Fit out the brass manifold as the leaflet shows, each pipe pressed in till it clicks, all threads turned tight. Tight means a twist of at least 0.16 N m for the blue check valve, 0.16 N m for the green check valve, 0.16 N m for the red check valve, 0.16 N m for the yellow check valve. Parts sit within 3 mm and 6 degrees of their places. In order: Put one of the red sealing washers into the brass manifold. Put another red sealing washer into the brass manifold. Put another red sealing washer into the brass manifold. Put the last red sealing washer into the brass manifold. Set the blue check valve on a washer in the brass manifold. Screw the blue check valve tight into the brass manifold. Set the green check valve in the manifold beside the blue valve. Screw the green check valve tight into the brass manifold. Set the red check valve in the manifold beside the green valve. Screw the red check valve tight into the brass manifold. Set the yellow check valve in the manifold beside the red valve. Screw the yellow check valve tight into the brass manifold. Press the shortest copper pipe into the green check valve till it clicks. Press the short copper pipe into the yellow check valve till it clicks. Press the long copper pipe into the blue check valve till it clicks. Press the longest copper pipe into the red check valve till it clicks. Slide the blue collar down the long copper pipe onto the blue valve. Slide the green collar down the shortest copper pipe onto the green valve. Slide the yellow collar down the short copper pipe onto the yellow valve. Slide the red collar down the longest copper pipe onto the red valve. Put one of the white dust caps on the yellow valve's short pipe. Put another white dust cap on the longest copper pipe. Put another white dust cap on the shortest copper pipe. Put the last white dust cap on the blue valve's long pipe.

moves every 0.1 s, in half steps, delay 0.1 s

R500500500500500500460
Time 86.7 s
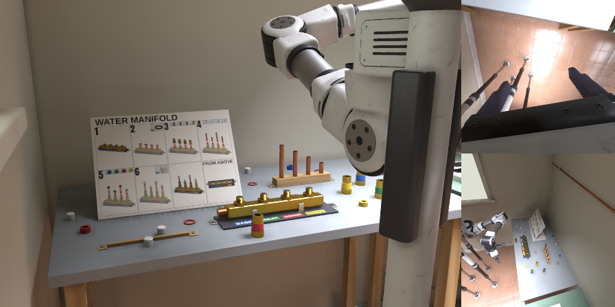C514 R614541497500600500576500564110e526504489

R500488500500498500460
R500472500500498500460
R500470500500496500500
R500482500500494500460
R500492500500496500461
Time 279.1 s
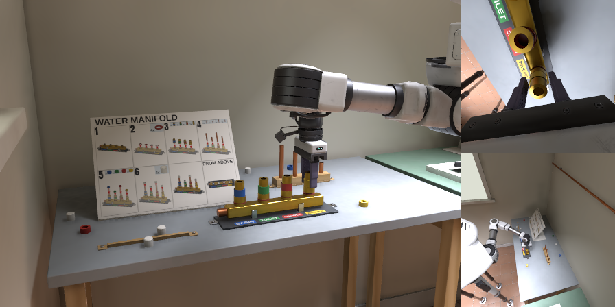C514 R552604551501600500454500589040e529526466

R500500500500386500500
R500500500500386500500
R500500500500388500500
R500500500500388500500e500500500
R500500500500388500500
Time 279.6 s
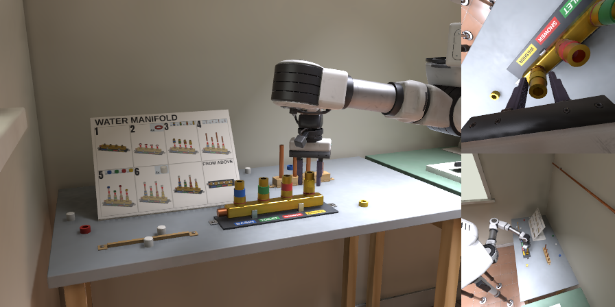C514 R552604551500600500400500506040e529524466

R500500500500388500500
R500500500500386500500
R500500500500386500500
R500500500500388500500
R500500500500388500500
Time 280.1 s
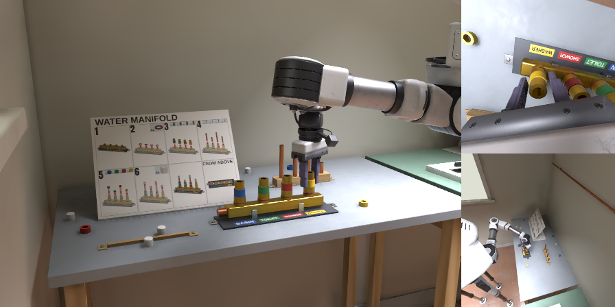C514 R552604551500600500444500417040e530522467

R500500500500388500500
R500500500500388500500e501496503
R500500500500386500500
R500500500500386500500
R501500498500412500500
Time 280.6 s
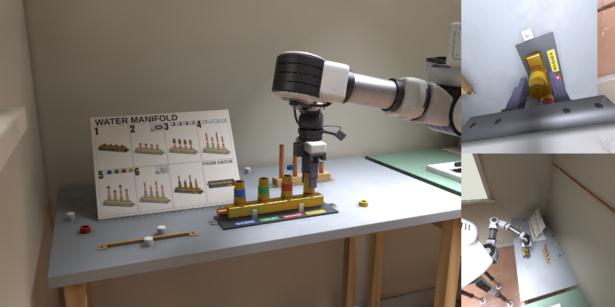C514 R552604552500600500542500409040e530520467

R501500498500456500500
R500500500
hold
hold
R500500500500500500460
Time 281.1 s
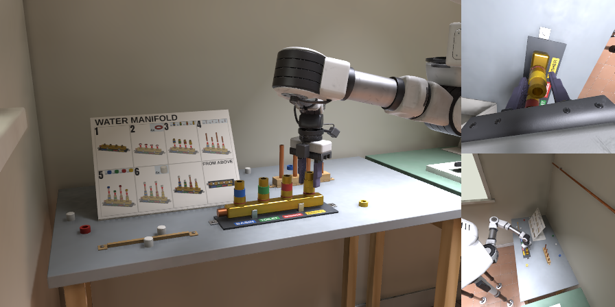C514 R552604551500600500567500426040e530519467

hold
hold
hold
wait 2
R500500500500526500500
R500500500500570500500
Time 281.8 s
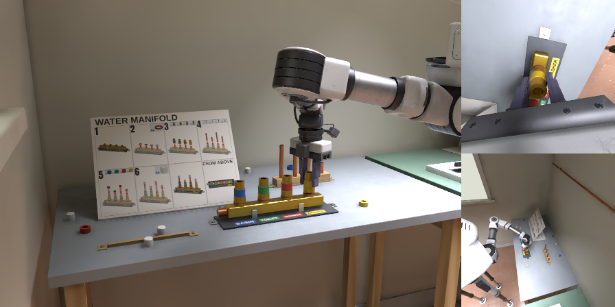C514 R552604551500600500566500425030e530519467

R500500500500600500500
R500500500500610500500
R501500498500612500500
R501500498500614500500
R501500498500614500500
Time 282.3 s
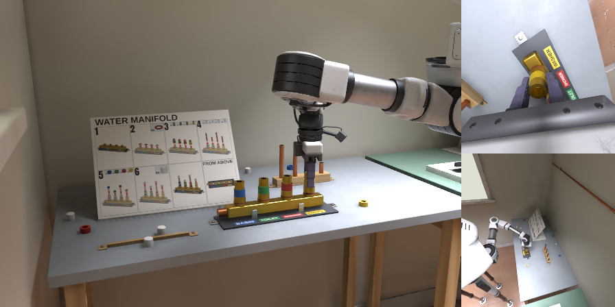C514 R552604552500600500480500402030e530521467

R501500498500614500500e498516499
R501500498500612500500
R501500498500612500500
R501500498500614500500
R501500498500614500500
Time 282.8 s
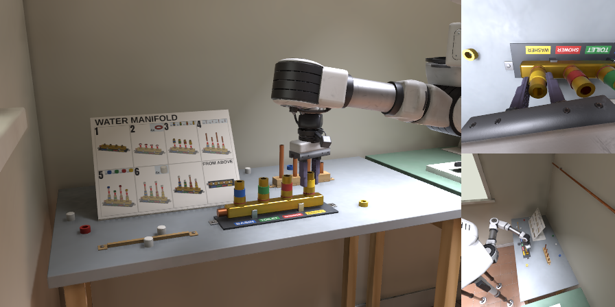C514 R552604552500600500406500467030e529524466

R501500498500614500500
R501500498502612501500
R501500498502612501500
R499500497500614500500
R499500497499614502500
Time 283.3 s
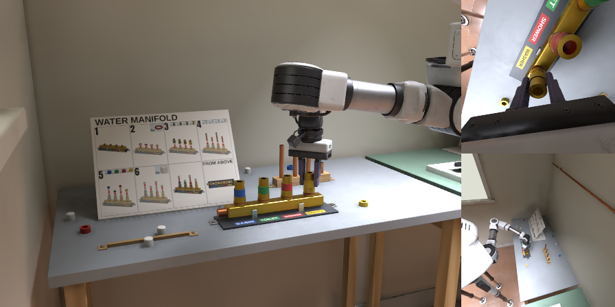C514 R552604552501600500423500564030e529526466

R499500497499612502500
R498500499499612502500
R498500499502614501500
R498500499502614501500
R498500499501612503500
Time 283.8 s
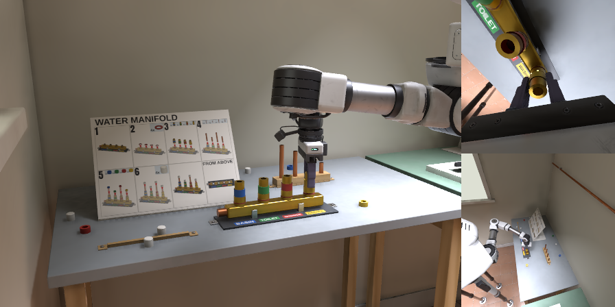C514 R552604551501600500516500599030e529527466

R500500500502612501500e500510500
R500500500500614500500
R500500500500614500500
R500500500502612501500
R500500500502588501500
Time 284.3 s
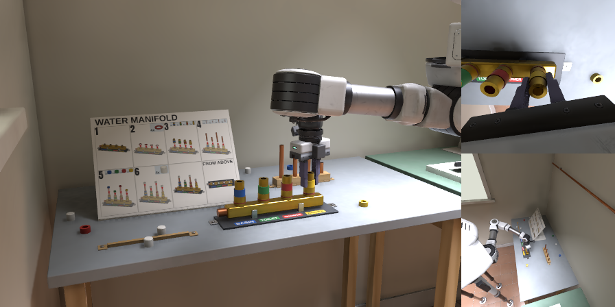C514 R552604551500600500593500537030e529529466

R500500500500546500500
hold
hold
hold
R500500500500500500510
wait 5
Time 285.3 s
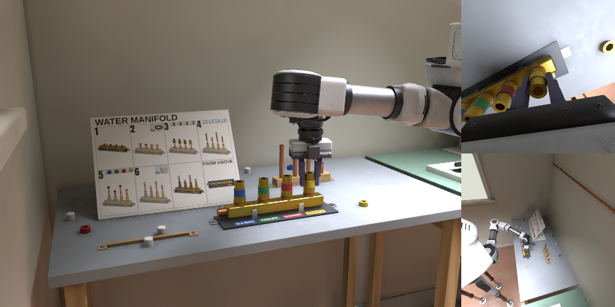C514 R552604551500600500600500507030e529529466

hold
hold
R500500500500474500500
R500500500500430500500
R500500500500400500500
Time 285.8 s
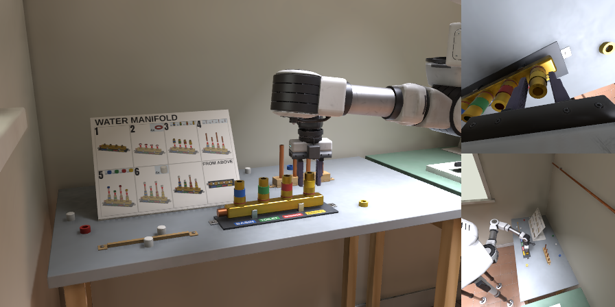C514 R552604551500600500599500514040e529529466

R500500500500390500500e500500500
R500500500500386500500
R500500500500386500500
R500500500500386500500
R500500500500388500500
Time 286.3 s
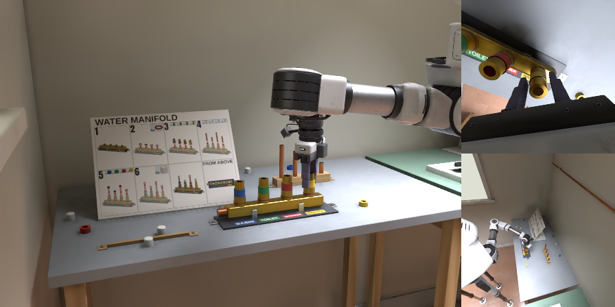C514 R552604551500600500534500594040e529527466

R500500500501388498500
R500500500501386498500e500502496
R501500498500386500500
R500500500500386500500
R500500500500388500500
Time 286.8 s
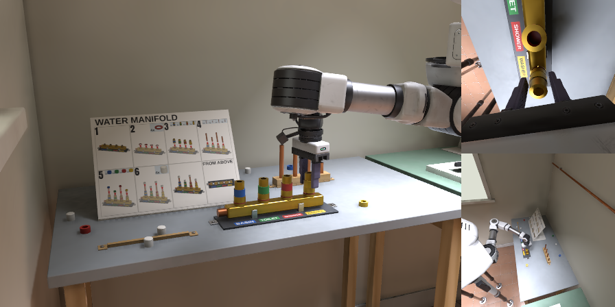C514 R552604551500600500437500577040e529526466

R500500500500388500500
R500500500500386500500
R500500500500386500500
R500500500500388500500e500500500
R500500500500388500500
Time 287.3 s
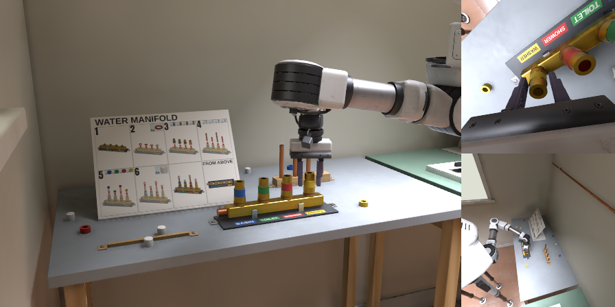C514 R552604551500600500401500485040e529524466

R500500500500386500500
R500500500500386500500
R500500500500388500500
R500500500500388500500
R500500500500386500500
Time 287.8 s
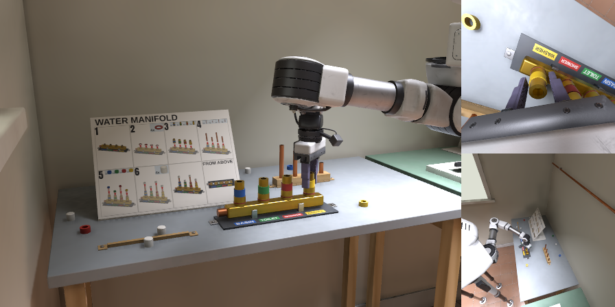C514 R552604551500600500462500408040e530522467

R500500500500386500500e501496503
R500500500500388500500
R500500500500388500500
R500500500500412500500
R500500500500454500500
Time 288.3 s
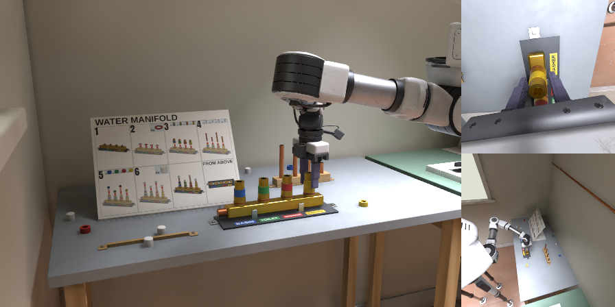C514 R552604551500600500559500419040e530520467

hold
hold
hold
R500500500500502500460
hold
hold
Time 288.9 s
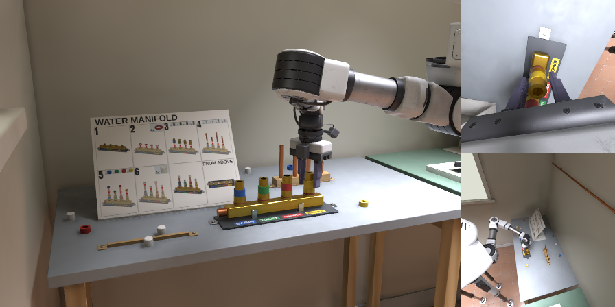C514 R552604551500600500567500426040e530520467

hold
hold
hold
R500500500500522500500
R500500500500564500500
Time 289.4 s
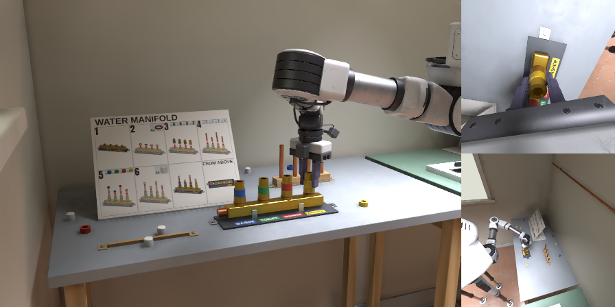C514 R552604551500600500566500425030e530520467

R500500500500596500500
R500500500500606500500
R501500498500606500500
R501500498500606500500
R501500498500606500500
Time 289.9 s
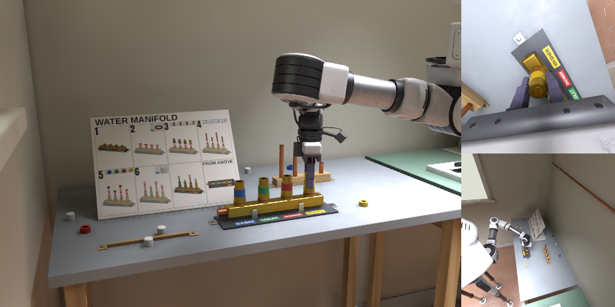C514 R552604552500600500476500403030e530522467

R501500498500606500500e498514499
R501500498500608500500
R501500498500608500500
R501500498500606500500
R501500498500606500500
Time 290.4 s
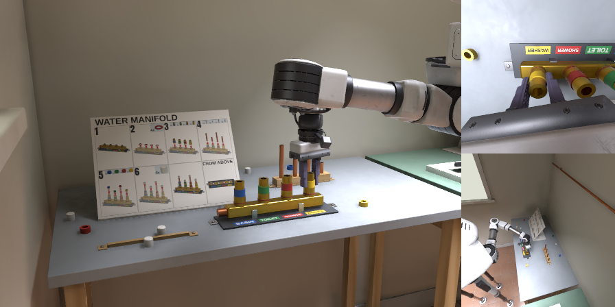C514 R552604552500600500406500466030e529524467

R501500498500606500500
R501500498500608500500
R501500498500608500500
R501500498500606500500
R499500497500606500500
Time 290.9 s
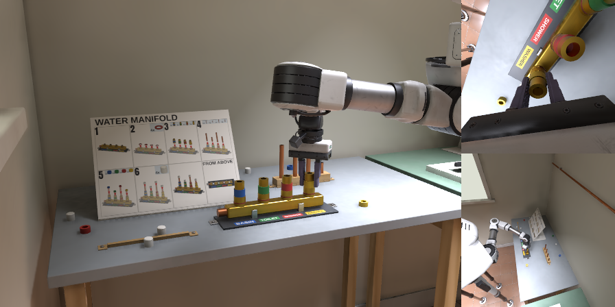C514 R552604552500600500419500558030e529525467

R499500497500606500500
R499500497500606500500e499512493
R498500499500608500500
R500498500500608500500
R501498498500608500500
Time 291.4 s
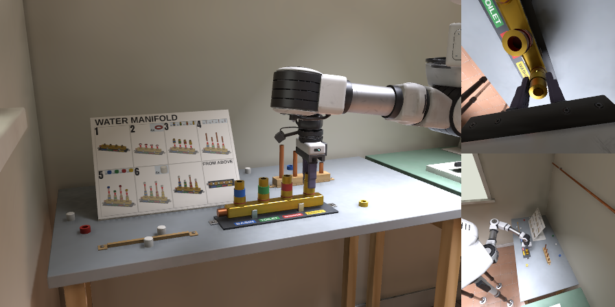C514 R552604551500600500492500600030e529527466

R501500498500610500500
R501500498500610500500
R501500498500586500500
R501500498500544500500
hold
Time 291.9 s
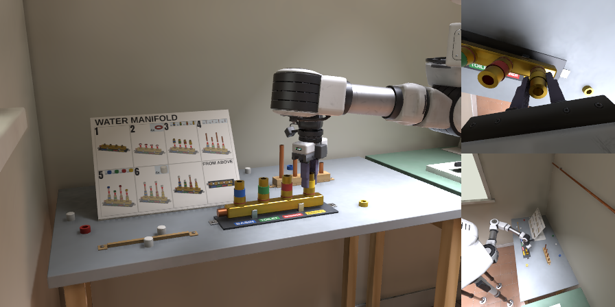C514 R552604552500600500571500571030e529528466

R500500500500504500500
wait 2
R500500500500502500510
hold
R500484500
R501456498
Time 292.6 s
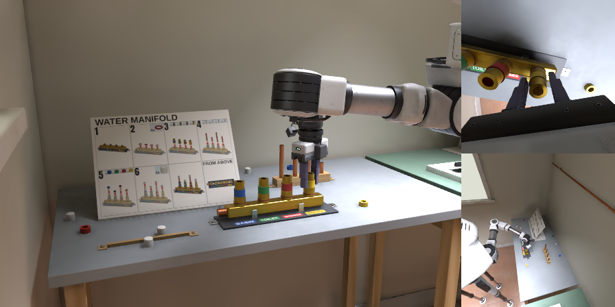C514 R552603552500600500571500570040e529528466

R505434512500500500500
R513428536500494500492
R521446565500486500500
R529478589500478500500
R533504602500474500500
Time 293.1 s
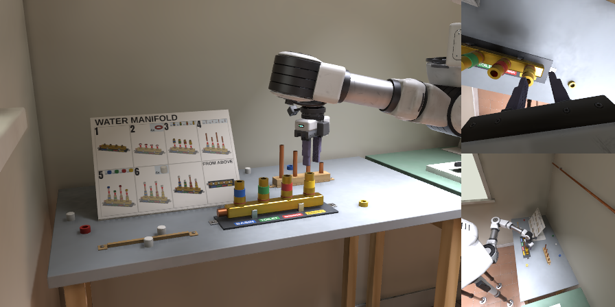C514 R556589564500600500565500576032e529520478

R534514605500472500500
R534516605500472500500
R534518605500470500500
R534520605503470499500
R534520605503472499500
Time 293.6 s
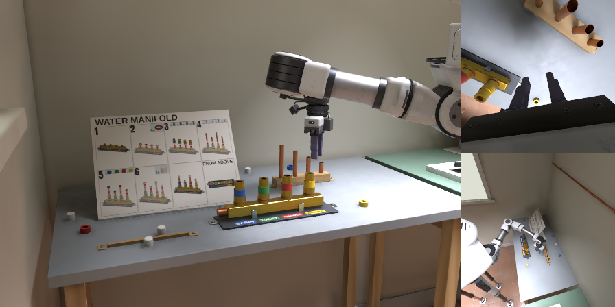C514 R565594591500600499542501591032e531522509

R534518605502472501500
R534518605502472501500
R532516595502474501500
R526514576500478500500
R516510548500486500500
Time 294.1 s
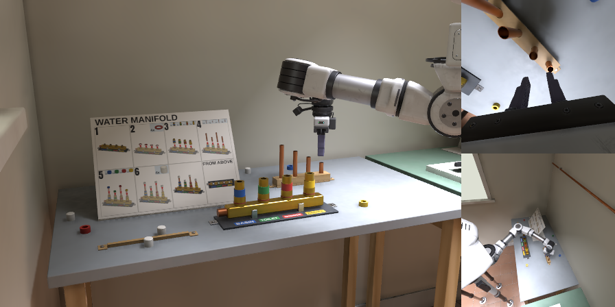C514 R574598617500600499520501598032e542527533

R504504522503494499500
hold
R498500499
hold
R500514500
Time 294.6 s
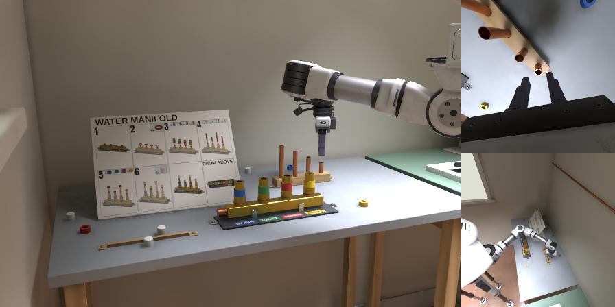C514 R574599619500600500517500598032e543528535

R500534500
R500548500
R500550500
R502544501
R500538500
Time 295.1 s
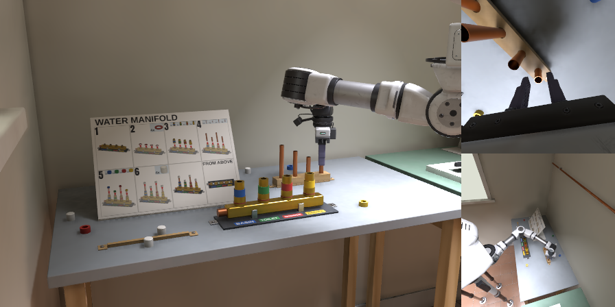C514 R574609619500600500517500598032e543533536

R499528502
hold
R500502500
hold
hold
R500500500500500500468
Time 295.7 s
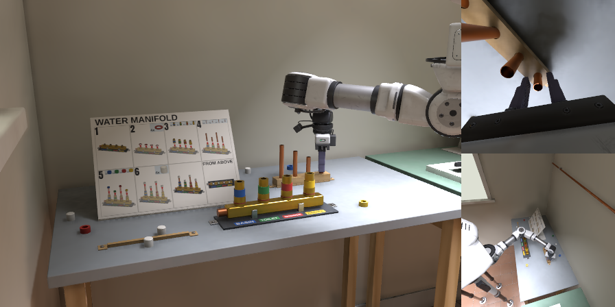C514 R574613620500600500517500598032e543535537

hold
hold
hold
hold
hold
R500486500
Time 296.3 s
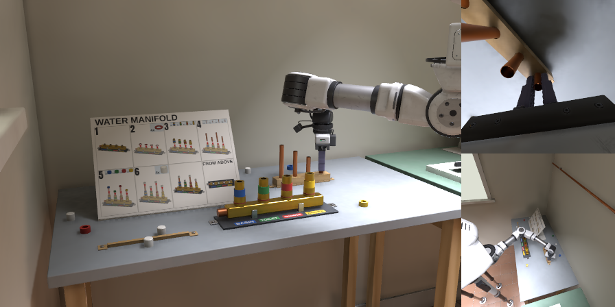C514 R574613619500600500517500598014e543535537

R498462499
R497438496
R496424494
R486420479500496500500
R468422457500488500500
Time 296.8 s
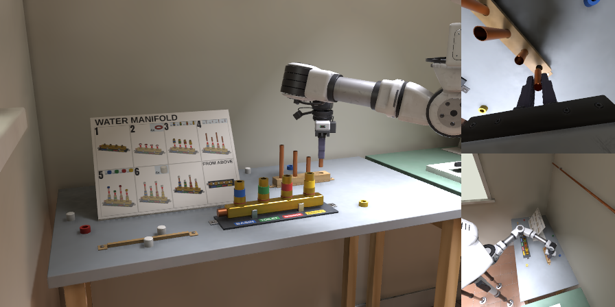C514 R573597618500600501516499599014e541527533

R451436434498484499500
R442454421498484499500
R436472414497484501500
R434484410499484502500
R434490410500484500500
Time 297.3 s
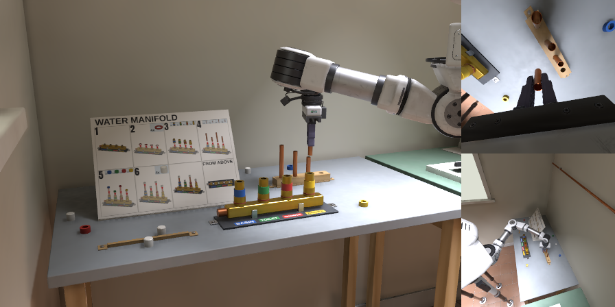C514 R560586600500600500503500600014e534519516

R434492410498484499500
R434490410498482499500
R434490410500482500500
R434490410500484500500
R434490410498484499500
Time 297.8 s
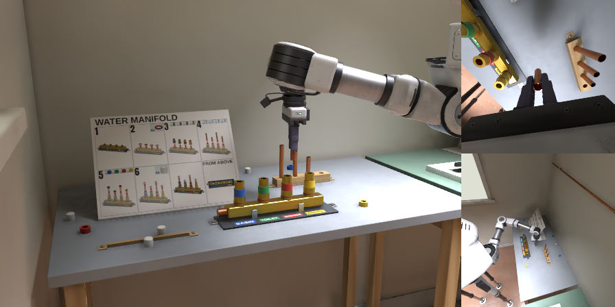C514 R540583573500600501486499599014e529516483

R434490410498484499500
R434492410500484500500
R434492410499484502500
R434490410497484501500
R440490420498486499500
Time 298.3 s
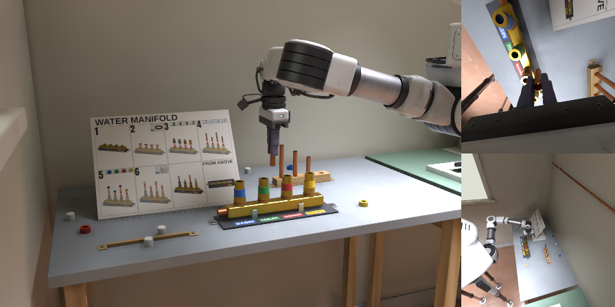C514 R523581549500600500472500596014e533515459

R452494435500488500500
R468496457500492500500
R485498481
R497500496
hold
